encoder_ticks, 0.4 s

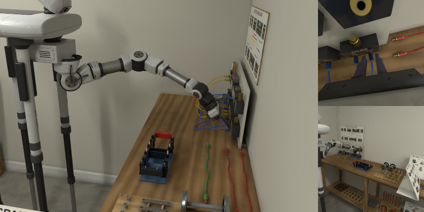R joints -37 104 118 67 90 36 -37, 1018 83 83, 64 0 -77, -1 -100 -1, 25. Torso joints 684. Base. Camera 892 -1310 717, -14 92 -37, 98 17 4
1632,3228,3385,2805,3072,2462,1624,25,684,0,0,2048

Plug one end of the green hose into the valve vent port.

1641,3294,3386,2890,3162,2557,1369,25,683,0,0,2048
